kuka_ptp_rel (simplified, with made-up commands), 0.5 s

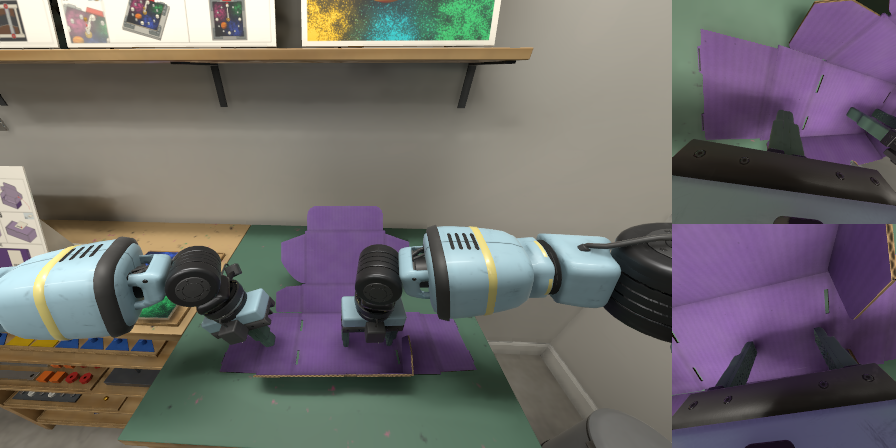R joints 122 20 -106 101 86 -73 78, 482 -52 15, 7 1 -100, 7 -100 0, 80. L joints 117 51 -101 116 91 -59 67, 464 151 33, 6 -37 -93, 6 -93 37, 0. Torso joints 385. Base. Head 2 34. Camera 210 3 487, 83 3 -56, 4 -100 0

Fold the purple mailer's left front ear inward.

R: PTP_REL {A1 -0.20, A2 -0.05, A3 -0.07, A4 -0.54, A5 -0.05, A6 0.18, A7 -0.44}
R: GRIP(79.6)
L: PTP_REL {A1 -10.13, A2 17.71, A3 -2.32, A4 16.49, A5 -2.98, A6 24.77, A7 -12.16}
SET_torso({t1 -1.5})
